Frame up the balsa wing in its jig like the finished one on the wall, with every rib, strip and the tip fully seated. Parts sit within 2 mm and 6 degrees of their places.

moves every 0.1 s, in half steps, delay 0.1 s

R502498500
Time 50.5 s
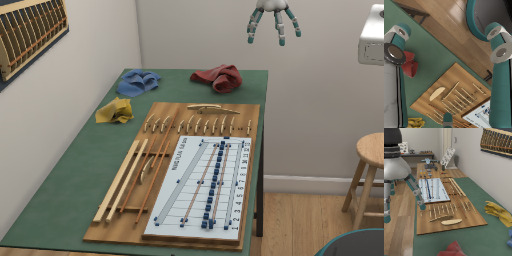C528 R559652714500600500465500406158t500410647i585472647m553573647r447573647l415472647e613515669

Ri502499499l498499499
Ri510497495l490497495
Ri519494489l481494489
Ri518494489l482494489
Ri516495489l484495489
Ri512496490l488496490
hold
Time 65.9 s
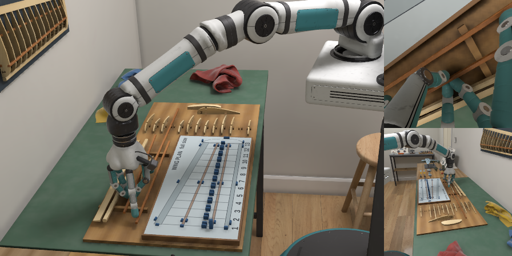C528 R450704558501600500401501511004t500490646i599468640m506508647r494508647l399467639e535607603

R504496502i496501502
Ri495502502
hold
Ri495501502
hold
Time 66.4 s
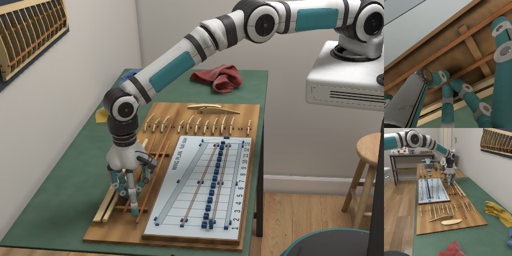C528 R450704558501600500401501511004t500490646i590471644m507508647r494508647l400467640e535606603

Ri502499499l498499499
Rt500508495i506498497m496496497r504496497
hold
Ri506499497
Rt500507496i505499497m496495497
Ri505499497m496494496r504495496
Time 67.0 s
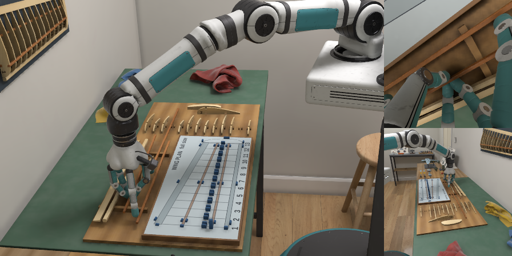C528 R450704558501600500401501511004t500491646i597469641m507509647r494509647l400467640e535606603

Ri504498497m497495497r503496497
Ri504498497
Ri504499497
hold
hold
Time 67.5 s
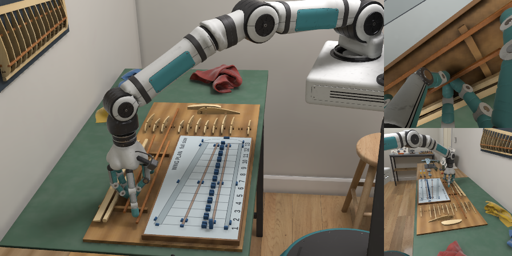C528 R450704558501600500401501511005t500491646i602467637m507509647r493509647l400467640e535606603

R504486502
R504472502
R504452502500498502500
R504442504500494502500
R510450508500482500500
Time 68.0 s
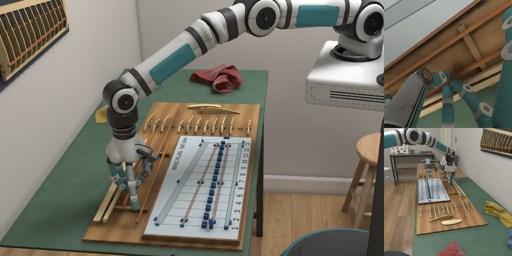C528 R450696559500600500400500509005t500491646i603467636m507509647r493509647l400467640e536599604

R521468513500468498500
R527480517500462500500
R529486519500462500500
R531490521500462500500
R531494521500462500500
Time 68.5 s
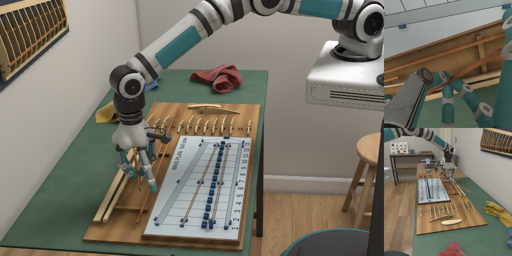C528 R457691563500600500403500477005t500491646i604467636m507509647r493509647l400467640e540587606

R531494521500462500500
R531496521500462500500
R531496521500462500500
R531496521500462500500
R531496521500462500500
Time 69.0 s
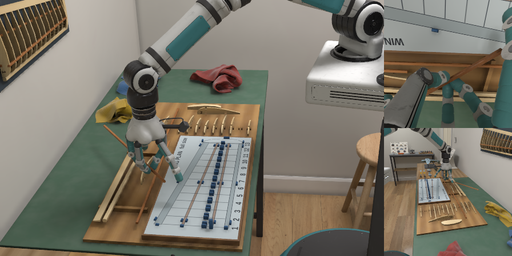C528 R464690568500600499417500444005t500491646i604467636m507509647r493509647l400467640e544577609

R531496521502462500500
R531498521502462500500
R531498519500462500500
R531498521500462498500
R531496521500462500500
